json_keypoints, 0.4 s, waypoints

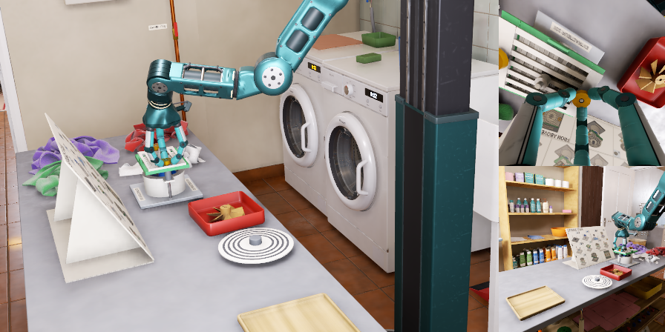R 538 -173 942, 0 0 -100, -12 99 0, 23, tips 0 -20 152, 17 10 151, -17 10 152. Base. Camera 624 1483 1514, -17 -92 -35, -98 20 -7
{"arm": {"points": [537.8, -173.1, 1062.1, 540.7, -193.8, 942.0, 535.6, -151.2, 942.1], "thumb": [0.0, -19.5, 151.6], "index": [17.1, 9.9, 151.2], "middle": [-17.3, 10.0, 151.6]}, "base": [0.0, 0.0, 0.000]}

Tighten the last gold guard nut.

{"arm": {"points": [539.7, -172.9, 1062.8, 531.7, -185.4, 942.9, 545.7, -161.1, 942.8], "thumb": [0.0, -6.7, 145.7], "index": [1.6, 0.8, 142.4], "middle": [0.4, 0.2, 141.7]}}
